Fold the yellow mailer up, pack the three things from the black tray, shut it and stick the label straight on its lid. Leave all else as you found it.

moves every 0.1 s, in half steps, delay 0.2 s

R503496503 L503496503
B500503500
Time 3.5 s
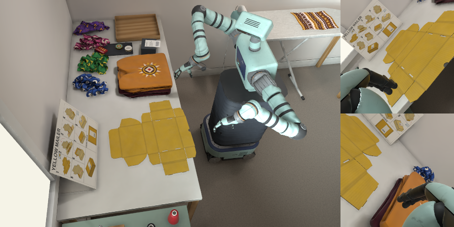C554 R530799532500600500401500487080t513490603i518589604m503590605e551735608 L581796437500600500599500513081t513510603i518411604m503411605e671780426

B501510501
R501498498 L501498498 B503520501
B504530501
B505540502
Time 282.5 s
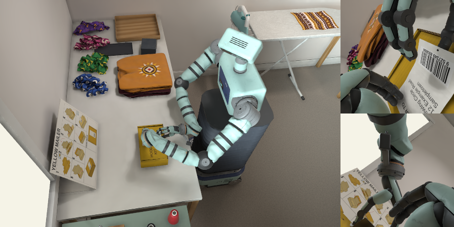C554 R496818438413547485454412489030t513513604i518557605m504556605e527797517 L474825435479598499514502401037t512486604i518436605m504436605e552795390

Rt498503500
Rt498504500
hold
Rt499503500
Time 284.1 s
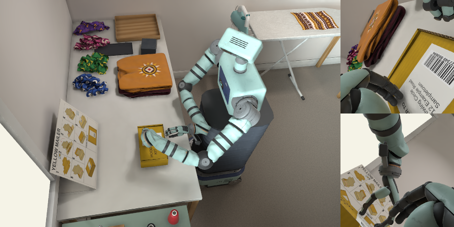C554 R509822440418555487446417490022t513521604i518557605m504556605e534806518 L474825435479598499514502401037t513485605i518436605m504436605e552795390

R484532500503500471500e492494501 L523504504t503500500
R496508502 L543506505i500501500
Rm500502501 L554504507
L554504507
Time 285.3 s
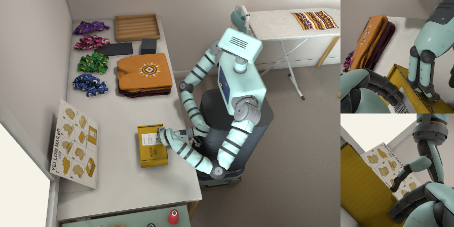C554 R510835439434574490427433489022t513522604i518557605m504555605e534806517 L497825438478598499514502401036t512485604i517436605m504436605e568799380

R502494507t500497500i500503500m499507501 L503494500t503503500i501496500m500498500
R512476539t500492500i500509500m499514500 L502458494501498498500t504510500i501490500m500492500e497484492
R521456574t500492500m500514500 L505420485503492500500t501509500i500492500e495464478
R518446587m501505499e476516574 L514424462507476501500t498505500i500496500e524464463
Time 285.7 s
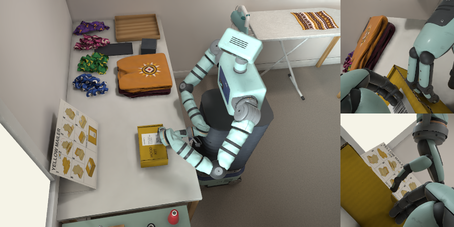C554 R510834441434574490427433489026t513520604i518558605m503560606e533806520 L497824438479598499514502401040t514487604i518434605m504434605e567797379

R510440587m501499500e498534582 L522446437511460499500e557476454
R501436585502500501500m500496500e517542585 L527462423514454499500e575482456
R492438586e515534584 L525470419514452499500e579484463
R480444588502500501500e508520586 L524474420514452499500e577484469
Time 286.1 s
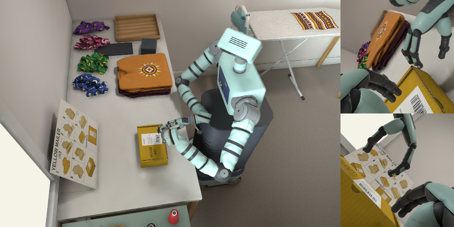C554 R512824457435575489426434489040t513514604i518565605m503568605e530810533 L499811429479598501531507405053t514494604i518428605m504428605e573792373

R467452590502496501500e490496592 L522474422514452499500e576484473
R459458591500494500500e465464602 L521472423514452499500e574482479
R454462590500492500500 L523472425513452500500e572480483
R452462590500492500500 L525474421513452500500e567482489
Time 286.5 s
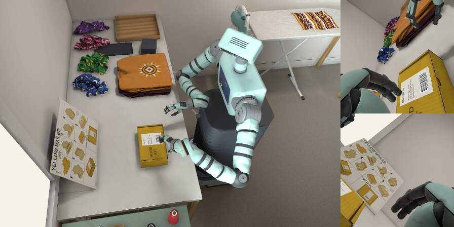C554 R508812475435575488426434486039t513513604i518566605m503566605e530813553 L504805411478597504562517424053t513494604i518428605m504428605e591788365

R454464590501490498500 L525474421514452499500e565484492
R456464589501490498500 L525472421514452499500e556484496
R453464589500490500500 L524474429511456499500e548488499
R453464589500490500500 L516484456506472500500
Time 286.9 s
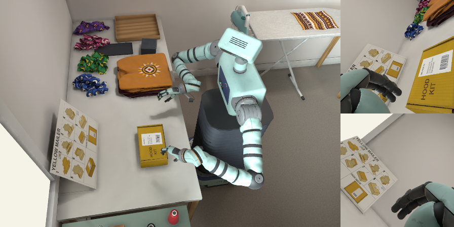C554 R496804497437576483427435480039t513513604i518566605m503565605e523793585 L510799392476597507587525458053t513494604i518428605m504428605e610783363

R458466583500492497500e552426600
R474480552500494497500e538458557 L500498500
R493492518500498500500
hold
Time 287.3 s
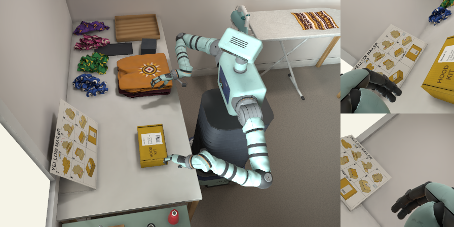C554 R487798513439577479428436475039t513513604i518566605m503565605e530780603 L513796384474596507593527474053t513494604i518428605m504428605e613782363

hold
hold
hold
hold
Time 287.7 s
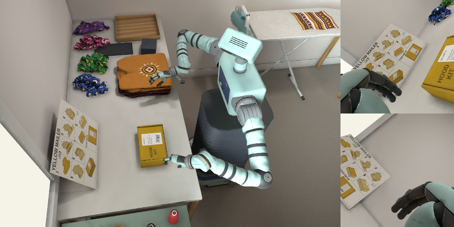C554 R486797515440577479428436474039t513513604i518566605m503565605e532778605 L512796384475596507593526474053t513494604i518428605m504428605e613782363

R504496501e504512498 L503496503
L503496503
hold
R502498501
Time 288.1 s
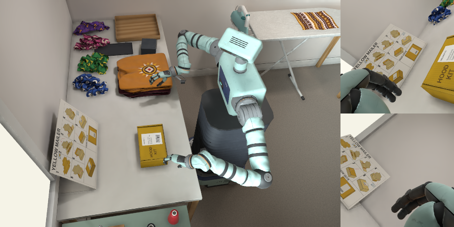C554 R486797515439577479428436474039t513513604i518566605m503565605e533779605 L512796384475596507593526474053t513494604i518428605m504428605e613782363

hold
hold
hold
hold
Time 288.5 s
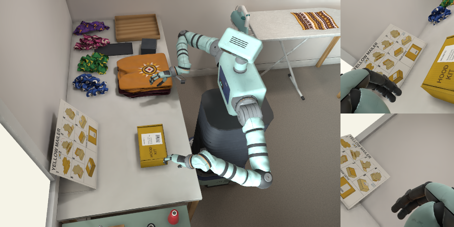C554 R486797515439577479428436474039t513513604i518566605m503565605e533779605 L512796384475596507593526474053t513494604i518428605m504428605e613782363

hold
hold
hold
hold
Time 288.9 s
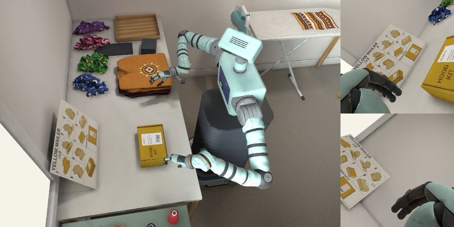C554 R486797515439577479428436474039t513513604i518566605m503565605e533779605 L512796384475596507593526474053t513494604i518428605m504428605e613782363

done
